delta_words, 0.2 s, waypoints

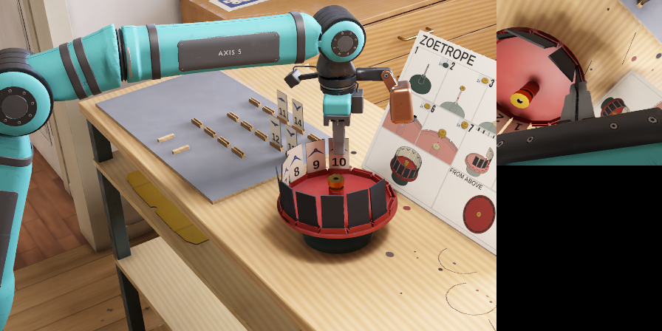R 109 763 1347, -1 100 0, 15 0 99, 1. Camera 888, -4 51 86, 100 8 0

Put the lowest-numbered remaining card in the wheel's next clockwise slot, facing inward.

R left 18 down 1 away 1 ccw 11 close 1
